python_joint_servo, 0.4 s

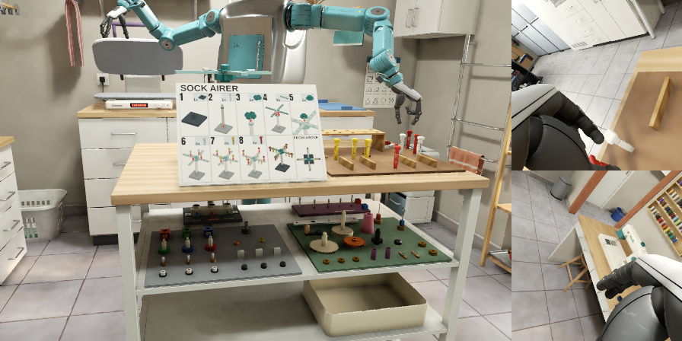R joints 22 69 26 97 70 -100 -3, 389 -552 1312, 0 0 -100, 100 0 0, 96, tips 15 -12 123, 21 106 124, 4 106 125. L joints 95 111 -128 89 46 -60 108, 129 743 1018, -1 -1 -100, 27 -96 1, 18, tips 15 -24 125, 16 -70 125, 6 -44 74. Torso joints 495. Base. Camera 1560 1115 1208, -78 -56 -27, -59 81 2
right.servo_j([0.376, 1.198, 0.450, 1.687, 1.228, -1.737, -0.050])
right.gripper.move(0.096)
right.move_thumb(0.015, -0.012, 0.123)
right.move_index(0.021, 0.106, 0.124)
right.move_middle(0.004, 0.106, 0.125)
left.servo_j([1.658, 1.941, -2.232, 1.552, 0.802, -1.051, 1.877])
left.gripper.move(0.018)
left.move_thumb(0.015, -0.024, 0.125)
left.move_index(0.016, -0.070, 0.125)
left.move_middle(0.006, -0.044, 0.074)
torso.move(0.495)
base.move(0.000, 0.000, 0.000)

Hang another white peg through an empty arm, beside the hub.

right.servo_j([0.376, 1.197, 0.450, 1.687, 1.228, -1.737, -0.051])
left.servo_j([1.687, 1.870, -2.364, 1.328, 0.912, -0.936, 1.907])
left.gripper.move(0.017)
left.move_thumb(0.016, -0.024, 0.125)
